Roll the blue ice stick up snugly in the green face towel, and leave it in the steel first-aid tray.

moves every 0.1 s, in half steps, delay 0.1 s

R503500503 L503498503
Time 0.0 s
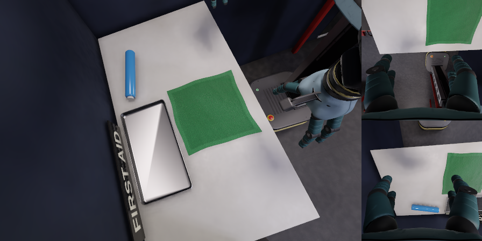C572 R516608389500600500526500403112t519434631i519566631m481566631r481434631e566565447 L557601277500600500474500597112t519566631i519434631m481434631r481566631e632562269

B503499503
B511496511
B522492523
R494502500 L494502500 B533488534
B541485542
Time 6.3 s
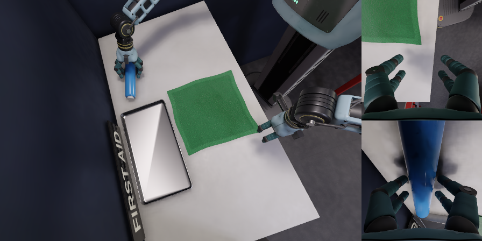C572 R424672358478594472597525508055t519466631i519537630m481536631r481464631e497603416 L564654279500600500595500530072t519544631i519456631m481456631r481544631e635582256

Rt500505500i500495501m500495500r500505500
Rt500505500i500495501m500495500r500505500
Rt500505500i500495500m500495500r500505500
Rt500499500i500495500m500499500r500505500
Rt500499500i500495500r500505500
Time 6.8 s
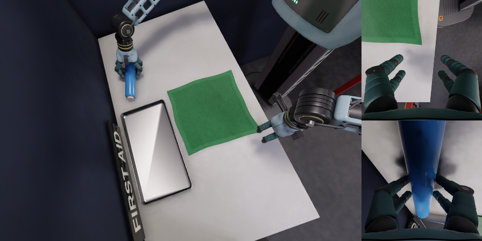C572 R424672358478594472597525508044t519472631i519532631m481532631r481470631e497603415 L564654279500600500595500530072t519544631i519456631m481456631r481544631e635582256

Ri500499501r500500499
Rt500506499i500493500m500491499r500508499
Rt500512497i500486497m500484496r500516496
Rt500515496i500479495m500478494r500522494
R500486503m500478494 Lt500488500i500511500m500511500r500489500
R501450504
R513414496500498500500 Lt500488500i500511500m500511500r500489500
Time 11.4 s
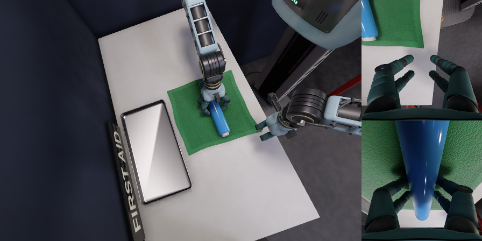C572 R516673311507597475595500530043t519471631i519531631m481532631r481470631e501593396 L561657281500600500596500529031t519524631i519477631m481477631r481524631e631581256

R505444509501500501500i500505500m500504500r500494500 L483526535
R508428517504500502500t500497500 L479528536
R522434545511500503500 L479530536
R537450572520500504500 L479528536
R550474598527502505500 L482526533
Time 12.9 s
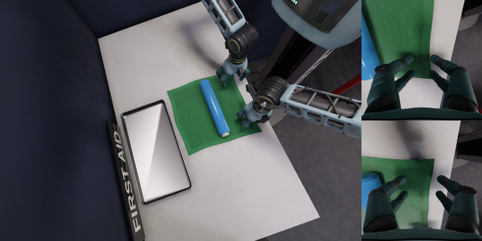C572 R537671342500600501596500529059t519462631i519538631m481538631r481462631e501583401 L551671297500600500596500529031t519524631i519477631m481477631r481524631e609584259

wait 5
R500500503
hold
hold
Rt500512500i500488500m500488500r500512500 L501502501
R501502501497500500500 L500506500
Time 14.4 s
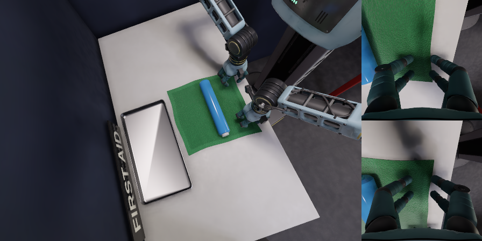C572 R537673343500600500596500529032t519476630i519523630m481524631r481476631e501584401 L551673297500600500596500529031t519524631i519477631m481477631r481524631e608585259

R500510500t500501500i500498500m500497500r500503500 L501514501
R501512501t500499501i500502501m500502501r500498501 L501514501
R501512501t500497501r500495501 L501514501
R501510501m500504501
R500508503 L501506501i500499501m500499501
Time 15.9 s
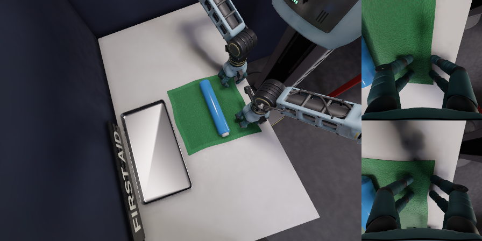C572 R537675342500600500596500529031t519477631i519524631m481524631r481476631e501585400 L550675297500600499596500529031t519524631i519477631m481477631r481524631e607586259

R498506504t500505500i500494500m500495500r500505500 Lt500495500i500505500r500495500
Rt500505500i500494500m500495500r500505500 Lt500495500i500505500m500505500r500495500
Rt500505500i500494500m500495500r500505500 Lt500495500i500505500m500505500r500495500
Rt500505500i500494500m500495500r500505500 Lt500495500i500505500m500505500r500495500
Rt500506500i500494500m500495500r500505500 Lt500495500i500506500m500505500r500495500
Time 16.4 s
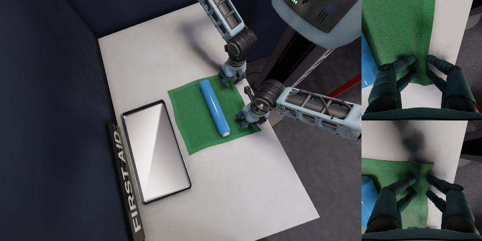C572 R536675342499600500596501529019t519482631i519517631m481517631r481481631e501585400 L550675297500600499596500529019t519517631i519481631m481481631r481518631e608586259

Rt500506500i500494500m500495500r500505500 Lt500495500i500506500m500505500r500495500
Rt500506500i500494500m500495500r500504500 Lt500495500i500506500m500505500r500495500
Rt500501500i500494500m500494500r500504500 Lt500495500i500506500m500505500r500495500
Ri500494500m500494500r500504501 Lt500495500i500506500m500505500r500495500
Ri500493499m500494499r500505500 Lt500495500i500506499m500505500r500496500
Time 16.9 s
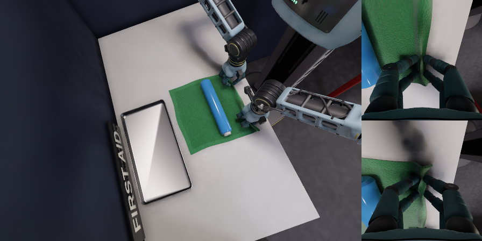C572 R536675342499600500596501529006t518487631i519510632m481510632r481487631e501585400 L550675297500600500596500529006t519509631i519487632m481487631r481510631e608586259

Ri500493499m500493499 Lt500494500i500507499m500505500r500495500
Ri500492499m500493499r500501499 Lt500494499i500502499m500506499r500495500
R500504503m500493499 L503502500t500498499m500504499r500494500
R497488500t500513495i500481489m500481490r500520491 L499488499m500502499r500493499
R490468498t500525487i500466474m500466475r500537478 L492468497500500500500t500497499m500503499r500497499
R479442495498498504500t500533479i500458459m500457460r500547463 L478442493500500506500t500485493i500521490m500522490r500480489
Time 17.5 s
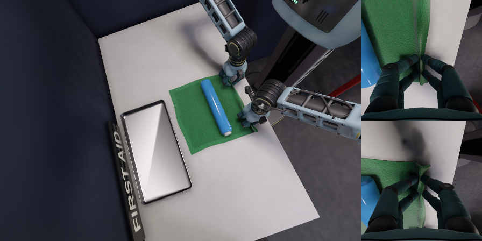C572 R536675343500600500596500529002t518486632i519504632m481506632r481485632e501585400 L550674297500600500596500529004t519506632i519486632m481487632r481507632e608586259

R469422493497498511500m500459462 L468424492498500513500t500475484i500537476m500537475r500466474
R455418487493500522500 L455418490493500522500t500468476i500546462m500546461r500457460
R444424484492500532500r500543464 L444426487490500531500i500545463e513470502
R436442481489500538500 L436442483489500538500m500545462e510476502
R433458480489500541500 L434460482489500541500
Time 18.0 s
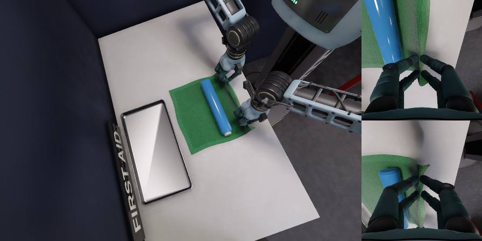C572 R529661340490599497595510529000t518487631i519503631m481504631r481489631e501577404 L543661295490599497595510529000t519504631i519488631m481489632r481505632e611582259

R434474482487500542500 L436476481487500542500r500458461
R436486483487500545500i500459461 L437486482488500543500
R438494483487500545500 L438494483487500545500
R438500483487500545500e515486472 L440500485487500545500
R441506484487500545500e514492468 L440506485487500545500
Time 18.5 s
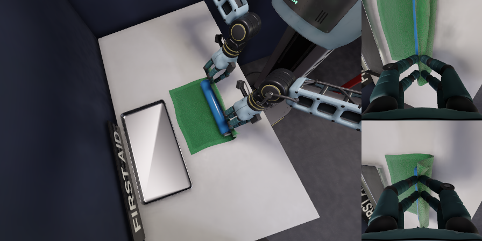C572 R515656336463592488588539527000t518487631i519503631m481504631r481489631e504571403 L529656290463592489588539527000t519504631i519488631m481489632r481505631e612581259

R441510484486500543500e514498465 L440512485488500543500
R441514484487500542500 L440514485487500542500
R441516484487500539500 L443516485489500541500
R447518487490500534500m500460463 L448518488489502535500e480536502
R452518490490500528500 L455518490492502529500
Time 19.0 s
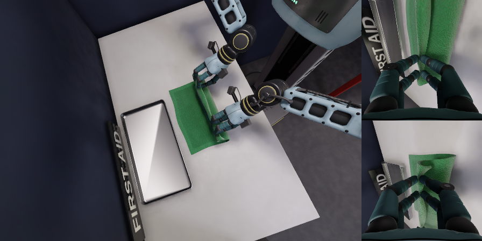C572 R502657332438576481573565522000t518486631i519502631m481504631r481489631e506570396 L516657286438576481573564523000t519504631i519487631m481489632r481505631e610586258

R462518491493500522500 L462518491493500522500
R469518493495500515500 L469520493495500515500
R477520496497500511500 L477520496
R485520498 L485520498498500507500
R492516500 L492516500
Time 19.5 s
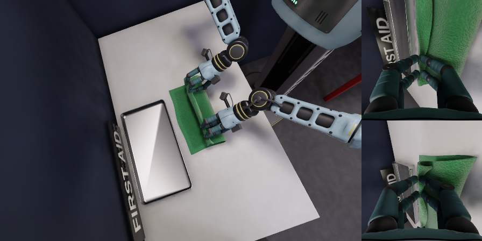C572 R494661329428565478562576519000t518486631i519502630m481504631r481489631e507574392 L508661284428566478563575519000t519504631i519487631m481489632r481505631e606592259

hold
L501504501500500500500
hold
hold
hold
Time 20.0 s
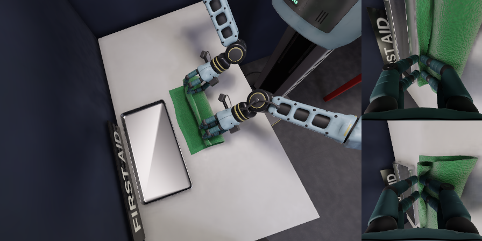C572 R493662329427564477561577519000t518486631i519502630m481504631r481489631e507576392 L507662283427565478562576519000t519504631i519487631m481489632r481505631e605594259

R499500501t501530482i500464467m500463468r500540469 L499502501t500473481i500542468m500542467r500462467
R497496500t501518491i500481485m500480485r500524485 L496500501t500488491i500527484m500526484r500479484
R494494500t501502498i500506498m500504498r500502498 L496498501499500501500t500507499i500504497m500503497r500503497
R494492500t501495500i500515501m500514500r500493500 L496496501t500514501i500495500m500494500r500513500
Ri500516501m500515501r500491501 L496496501t500514501i500493500m500492500r500513500
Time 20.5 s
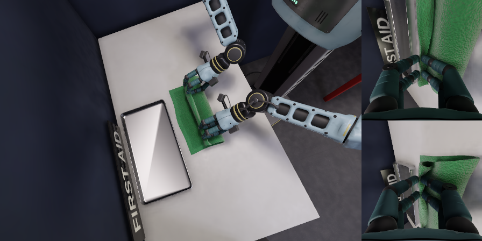C572 R492662329427564477561577519001t518487630i519504630m481505630r481490630e507576392 L506662283427565478562576519002t519506630i519488631m481489631r481507630e605593259

R499494501t500494501i500516501m500514501r500491501 L499496501t500514502i500492501m500491501r500514502
R508498503t500498500i500513501m500512501r500496500 L508500503t500512501i500496500m500496500r500512501
R520502506i500511501m500510501r500499500e506496492 L520504506i500499500
R535504511t500501500i500509502m500508501r500501500e508496488 L535506511t500507501r500507501
R550504516i500508502e509496483 L550506516t500499500i500505499m500505498r500498500
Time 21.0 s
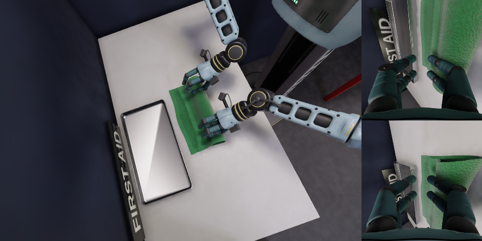C572 R493660329427564477562577519021t519482631i519519630m481519630r481481631e507575392 L507660284427564478562577519022t518519630i519481631m481481631r481519630e606593259

R560502518m500507502e509496483 L562506519t500492498i500514495m500514495r500487496
R567502520 L567506520t500485495i500523490m500524490r500478491
R566504521m500507502 L564504519t500487495i500522490m500522490r500479491
R560506518i500507503m500507503 L557502518t500494498i500510496m500510496r500490497e533502491
R548508516 L546502515t500509504i500485506m500487505r500512505
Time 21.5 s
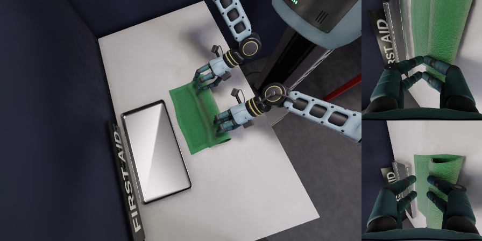C572 R505660333427564477561577519020t519482631i519518630m481518630r481482631e509574389 L519661287427564478561577519000t518509627i519497625m481495626r481506626e613594257

R532508511 L532502511
R510506505 L511502503t500508503
R490504498 L490500498t500507502
R468504492 L468502492t500507502r500507502
R450504487 L450502487t500507502i500499500r500507502
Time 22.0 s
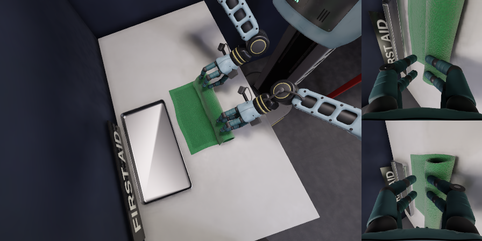C572 R510660334427564477561577519020t519482631i519518631m481518631r481482631e510574387 L524661289426564477561577519014t518514630i519483631m481483631r481513630e617594256

R433506480 L434504482t500507502m500499500r500508502
R420508479i500508503m500508503 L423506479t500508502r500508502e448492515
R413508477e489502524 L413506477t500509502r500509502
R410504477e489506521 L410504477
R410504477m500508502e481520526 L410504477t500509502r500509502
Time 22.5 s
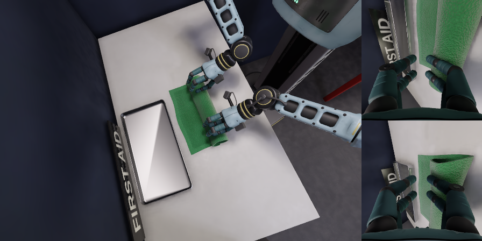C572 R495660329427564478562577519020t519482631i519518632m481518632r481482631e507574391 L509661284427564477561577519018t518516630i519482631m481482631r481516630e608593258

R413504477e478530526 L415504475r500508502
R424506480 L424506480
R436508483i500504500m500504500 L437508485
R455506490 L454508488t501503501r500503501
R468504495i500501499m500501499e491520508 L469506493t501501501
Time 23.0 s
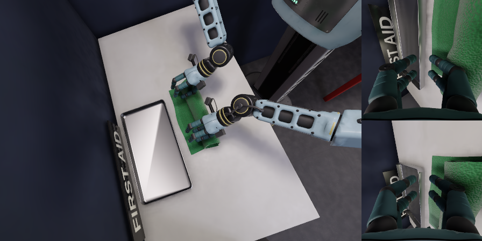C572 R480660325427565478562576519024t519482631i519523633m481523633r481482631e504578395 L494661280428565478562576519023t518522632i519482631m481482631r481522632e598592263

R482504498i500500499m500499499e490524510 L480504496r500501500
R489502500i500499499m500498499e491522508 L487502498t500499500r500499500
R493494501i500499499m500497499e492510512 L492492500t500498499r500498499
R494482503i500498499m500497499 L496482501t499497499r500498499
R497468503i500498499m500497499 L499468501t499497499r500498499
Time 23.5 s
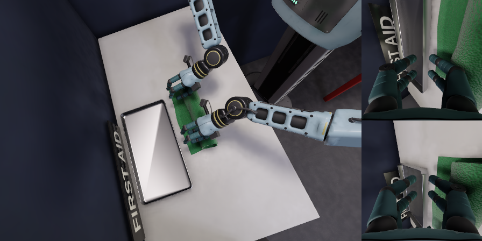C572 R477660324427565478562576519023t519482631i519521632m481521632r481482631e503581397 L491661279427565478562576519023t519521632i519482631m481482631r481521632e595592264

R500458500i500498499 L500458500t499497499r500498499
R501466501 L501464501t500498499r500498499
Ri500498500m500499500
R501492501m500499500
Lr500499500
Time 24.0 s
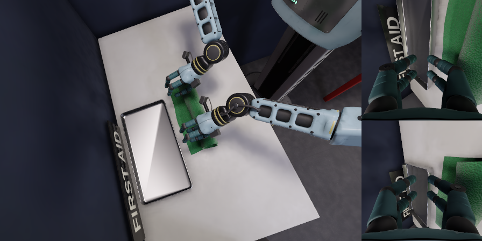C572 R476655324427564477561577519021t519482631i519519631m481519631r481482631e502578399 L490655278427564477561577519020t518518631i519482631m481482631r481519631e596589264

hold
hold
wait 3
L504500502
hold
hold
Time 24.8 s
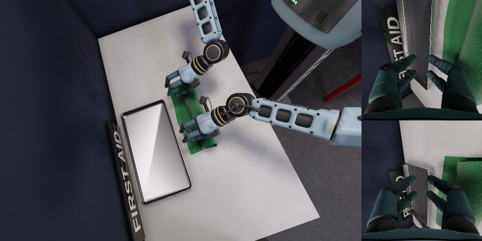C572 R476654324427564477561577519020t519482631i519518631m481518631r481482631e502578400 L490655279427564477561577519019t519518631i519482631m481482631r481518631e596589264

hold
hold
R535496511 L534494510
R570496522 L567492520e543488479
R599498531e509488486 L597494528
R606504532 L605502531
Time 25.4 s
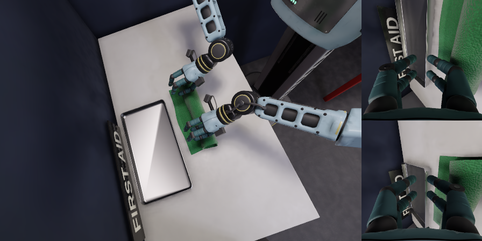C572 R480654325427564477561577519020t519482631i519518631m481518631r481482631e503577400 L494654280427564477562577519019t519518631i519482631m481482631r481518631e599589262

R581520526 L580518524501500499500
R546532515 L546532515
R507534505 L507534505
R482526498 L482526498
R463512493 L463512493
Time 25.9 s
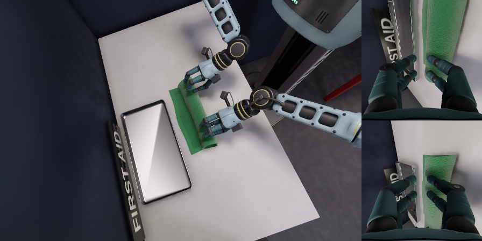C572 R494658329427564477561577519020t519482631i519518631m481518631r481482631e504578396 L508658283427564478562576519019t519518631i519482631m481482631r481518631e607590259

R454502488 L452502490
R440500485 L440500485r500502501
R429502482i500503501e495504507 L429502482t500502501e451500526
R420504479m500503501e497506503 L423504479t500503501r500503501e445500529
R417504478i500504501 L419504477e445502532
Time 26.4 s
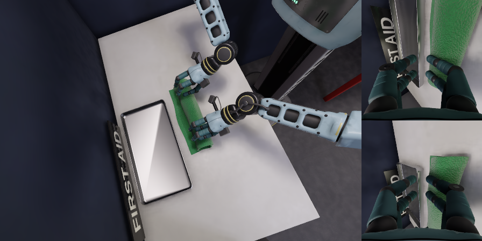C572 R483659326427564478562577519018t519482631i519516631m481516630r481482631e503580397 L497659280427565478562576519018t519517631i519482631m481482631r481516630e600591261

R419504480m500504501 L420504479r500504501e441508536
R422504480i500504501m500504501 L423504479t500503501e446510536
R431504482i500504501 L431502482e451510535
R445502485m500503501 L444500484r500503501e458510531
R461500490m500503501 L459498489
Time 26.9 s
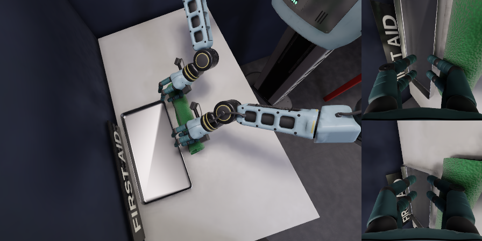C572 R467660321427565478562576519020t519482631i519518631m481518631r481482631e502582397 L481660276428565478562576519020t519519632i519482631m481482631r481518631e589592268

R472500493e496518501 L472500493
R482500495e494522505 L482500495
R489498497e494520508 L489500497
R494490500e495512507 L494490500t500499500
R496478501m500500501 L497480500r500501500
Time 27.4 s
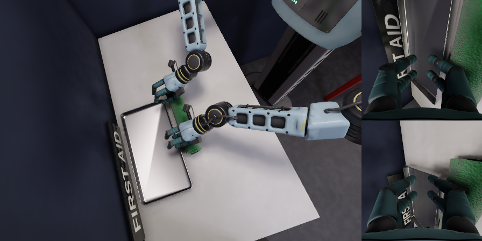C572 R462660319427565478562576519021t519482631i519520632m481520632r481482631e502585398 L476660274427565478562576519021t519520632i519482631m481482631r481519632e585592271

R499466501i500500499m500499500 L500466500
R501458501i500499499 L500458500r500500499
R503466500i500498499m500498499 L501464501r500498500
R504478502500500500500i500498500
R501492501 Lr500498500
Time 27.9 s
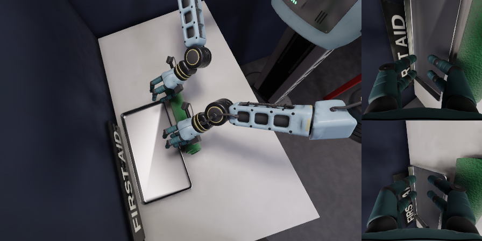C572 R462654319427564477561577519021t519482631i519519631m481519632r481482631e501583400 L475654274427565478562576519020t519519632i519482631m481482631r481519631e586590271

hold
hold
hold
R504496504t500498500i500502500m500501500r500499500 L504494499
R507486513499500496500t500486500i500513500m500513500r500487500 L513476485
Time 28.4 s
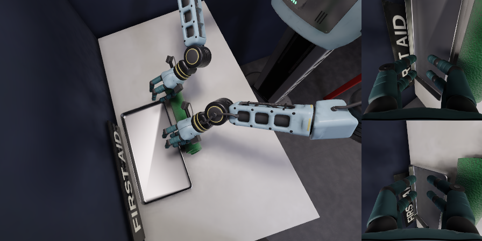C572 R462653319427565477562576519020t519482631i519518631m481518631r481482631e501582400 L475653274427565478562576519020t519519632i519482631m481482631r481518631e586589271

R510472526498502489500t500475500i500525500m500524500r500476500 L525456471e526468484
R517462539496502481500 L554448458502500496500
R522456550495504477500 L584452455502500490500
R525462559494504473500r500493500 L608464455503500486500
R525470562494504470500 L620474459505500485500
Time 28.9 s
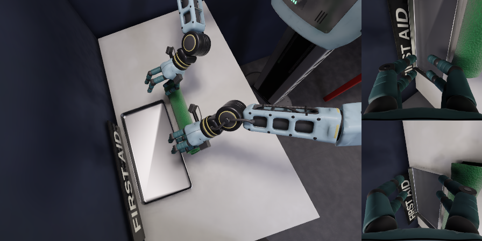C572 R464648324432570477568572517066t519458631i519540631m481540632r481461631e500579407 L482646268428566478563575519020t519519632i519482631m481482631r481518631e593583267

R526482563493504469500i500501500 L625482461506500483500e603472462
R526490563494504470500e499492575 L626484462505500482500e606480467
R527496565494504470500e501496572 L626486462505500482500e610500469
R526498563494504470500 L626484462505500482500e614512473
R525500562494504470500 L620486465505500482500
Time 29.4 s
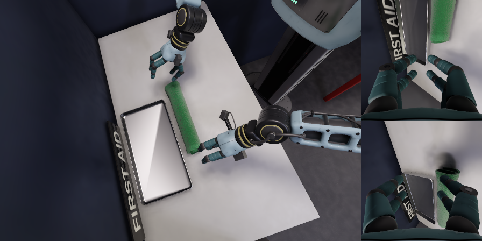C572 R469645338448582475582555512069t519457631i519543631m481542631r481458631e499576423 L509642259436575481571567522020t519519632i519482631m481482631r481518631e615579259

R523500558494502470500 L612486467505500485500
R521500552495502474500 L594490472505500485500
R518500546497502479500 L577492477
R513500532498502486500 L550494486503500492500
hold
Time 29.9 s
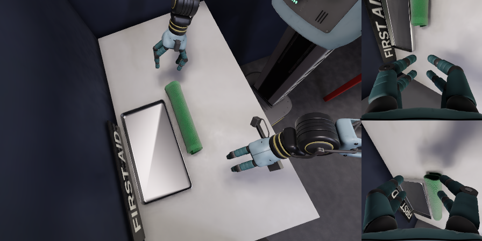C572 R474645349463589473591540508069t519457631i519543631m481542631r481458631e500578437 L529639254443580483577559523020t519519632i519482631m481482631r481518631e635582256

hold
hold
hold
L504498502
hold
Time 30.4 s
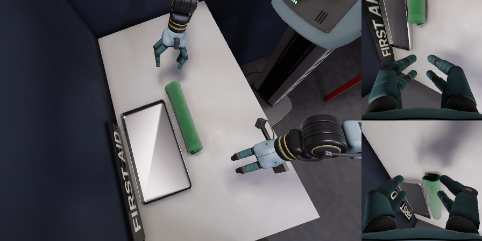C572 R474645350465590473592538508069t519457631i519543631m481542631r481458631e501579439 L531639253444582484578558524020t519519632i519482631m481482631r481518631e637583256

hold
B501502505
B505509519
B510518538
L502504493500500500500 B513525552
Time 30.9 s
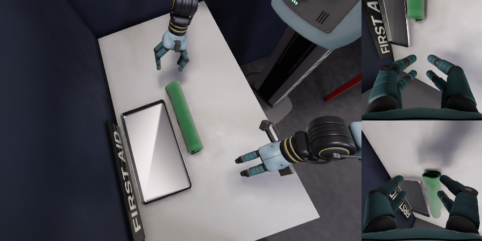C572 R475645347466590472592538510069t519457631i519543631m481542631r481458631e500579436 L534639251445582482578558525020t519519632i519482631m481482631r481518631e640583255

B514527558
L504502496 B513524553
B509517539
B504508518
R497498514499500499500
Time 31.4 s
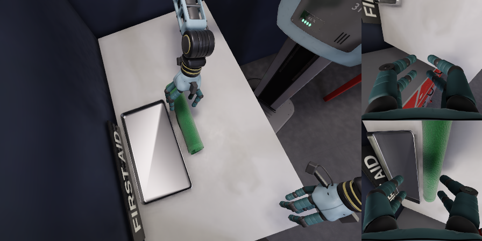C572 R487645305472590467588538527069t519457631i519543631m481542631r481458631e494578401 L563640222449582473571558540020t519519632i519482631m481482631r481518631e664583249

hold
hold
hold
hold
hold
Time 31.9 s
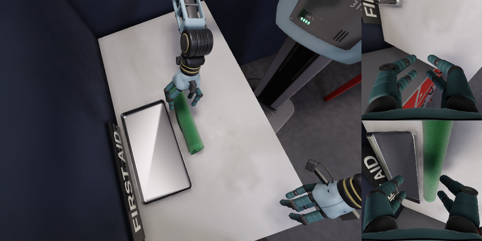C572 R486645307472590467589537527069t519457631i519543631m481542631r481458631e494578400 L562640224449582472572558539020t519519632i519482631m481482631r481518631e665583249

hold
hold
hold
hold
hold
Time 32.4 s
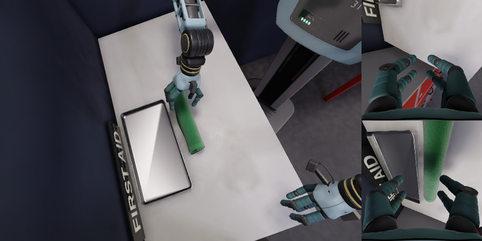C572 R486645307472590466589537527069t519457631i519543631m481542631r481458631e494578400 L562639224449582472572558539020t519519632i519482631m481482631r481518631e665583249

hold
R508520503t500496500i500505500m500505500r500495500
R514542503t500495500
R520572501m500505500
R519588496
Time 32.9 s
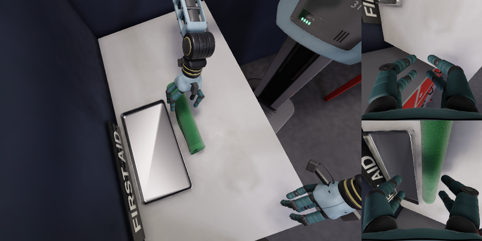C572 R487649307472590467589538527076t519454631i519546631m481546631r481454631e493579399 L562639224449582472572558539020t519519632i519482631m481482631r481518631e665583249

R510592490
R498584486e496528457
R489572483
R487556482
R490538490
